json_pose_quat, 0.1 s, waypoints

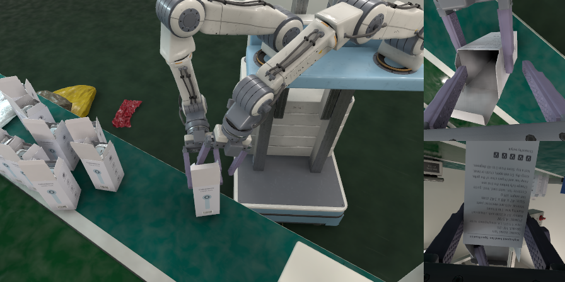R 668 -380 139, 96 19 -23, -19 98 0, 67. L 656 -354 180, 6 -31 -95, -18 93 -32, 80. Camera 1132 -330 819, -67 -4 -74, -5 100 -1
{"right": {"position": [0.668, -0.380, 0.139], "rotation": [0.619, -0.075, 0.779, 0.062], "gripper": 0.067}, "left": {"position": [0.656, -0.354, 0.180], "rotation": [0.016, -0.094, 0.982, -0.162], "gripper": 0.080}}

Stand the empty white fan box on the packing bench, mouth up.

{"right": {"position": [0.669, -0.380, 0.140], "rotation": [0.618, -0.077, 0.780, 0.057], "gripper": 0.065}, "left": {"position": [0.658, -0.362, 0.186], "rotation": [0.013, -0.095, 0.986, -0.140]}}
